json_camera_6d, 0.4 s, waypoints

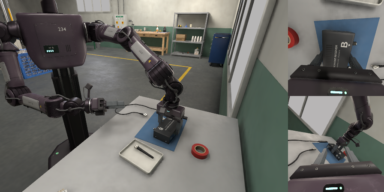R -100 39 676, 99 -3 11, 10 -21 -97, 60. L 113 146 684, 1 88 48, -82 -26 50, 75. Camera 457, 1 -90 -44
{"right": {"position": [-0.100, 0.039, 0.676], "rotation": [-0.047, -0.978, 0.201, 0.098, -0.205, -0.974], "gripper": 0.060}, "left": {"position": [0.113, 0.146, 0.684], "rotation": [-0.565, 0.403, -0.719, -0.825, -0.263, 0.501], "gripper": 0.075}}

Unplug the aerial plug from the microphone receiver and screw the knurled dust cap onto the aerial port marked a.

{"right": {"position": [-0.100, 0.039, 0.676], "rotation": [-0.046, -0.978, 0.201, 0.098, -0.205, -0.974], "gripper": 0.060}, "left": {"position": [0.114, 0.147, 0.685], "rotation": [-0.565, 0.396, -0.724, -0.825, -0.263, 0.500], "gripper": 0.104}}
